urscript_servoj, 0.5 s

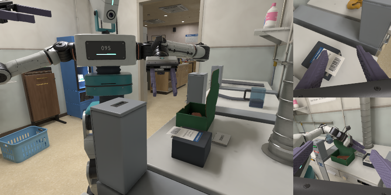R joints 50 56 5 104 -40 88 -9, 356 -214 1343, 3 99 -15, 94 -8 -32, 128. L joints 82 67 -76 137 -130 75 66, 498 225 1068, 73 -9 -67, -12 -99 0, 64. Torso joints 397. Base. Camera 1065 62 1206, -95 16 -26, 17 99 -1
servoj([0.8657, 0.9714, 0.0853, 1.8121, -0.7027, 1.5332, -0.1570]) # right
rq_move(0) # right
servoj([1.4295, 1.1781, -1.3277, 2.3947, -2.2714, 1.3068, 1.1519]) # left
rq_move(127) # left
set_torso([0.397])
set_base([0.000, 0.000, 0.0000])

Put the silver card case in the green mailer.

servoj([1.5024, 1.0089, -1.2919, 2.1490, -2.0847, 1.6739, 1.3897]) # left
rq_move(110) # left
